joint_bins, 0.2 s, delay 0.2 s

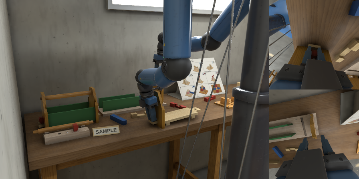R joints -15 32 66 -2 -90 12, 631 -75 208, 14 1 -99, 5 -100 0, 46. L joints -6 -11 92 14 -79 95, 351 135 40, 1 -23 -97, 100 3 1, 21. Torso joints 845. Base. Camera -584 664 457, 88 -41 -24, -42 -91 0

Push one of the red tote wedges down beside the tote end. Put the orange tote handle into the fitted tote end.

128 129 127 128 129 129 126 128 128 128 128 128 128 0 128 128 128 128
